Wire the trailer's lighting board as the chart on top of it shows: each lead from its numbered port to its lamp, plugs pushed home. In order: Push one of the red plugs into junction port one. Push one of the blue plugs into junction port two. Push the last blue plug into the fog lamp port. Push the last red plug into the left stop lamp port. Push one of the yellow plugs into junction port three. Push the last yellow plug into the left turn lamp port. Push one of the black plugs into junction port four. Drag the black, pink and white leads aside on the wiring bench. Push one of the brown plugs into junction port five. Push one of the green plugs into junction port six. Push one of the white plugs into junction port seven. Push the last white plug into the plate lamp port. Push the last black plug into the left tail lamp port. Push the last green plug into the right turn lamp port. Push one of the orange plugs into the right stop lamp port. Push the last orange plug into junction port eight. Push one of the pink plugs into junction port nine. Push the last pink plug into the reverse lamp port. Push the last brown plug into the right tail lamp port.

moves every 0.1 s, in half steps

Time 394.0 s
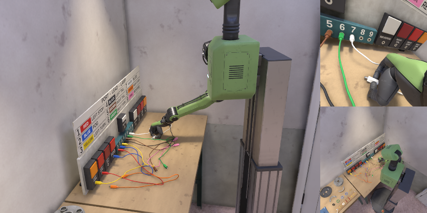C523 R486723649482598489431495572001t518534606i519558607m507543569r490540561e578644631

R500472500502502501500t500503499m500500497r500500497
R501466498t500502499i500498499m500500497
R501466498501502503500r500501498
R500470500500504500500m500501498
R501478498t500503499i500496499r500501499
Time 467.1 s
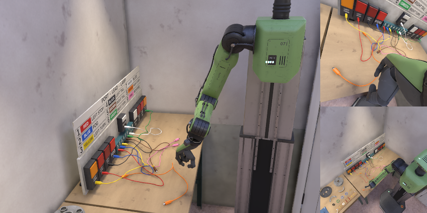C523 R526690519514597482436522574013t517528606i517567608m506544574r490540566e556637580

B500500482
R499500502 B500500465
B500500450
B500500440
B500500434
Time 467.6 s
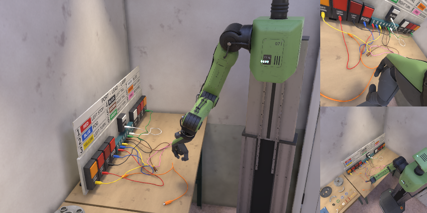C523 R520690537511598481450522583013t517528606i517567608m506544574r490540566e559637590

R502498501 B500500431
B500500433
B500500440
R500500500 B500500451
B499500464
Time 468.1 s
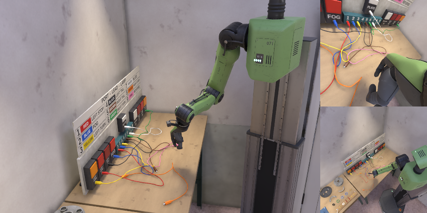C523 R517690561506597479469522593013t517528606i517567608m506544574r490540566e568637605

B499500480
hold
R499498497
hold
hold
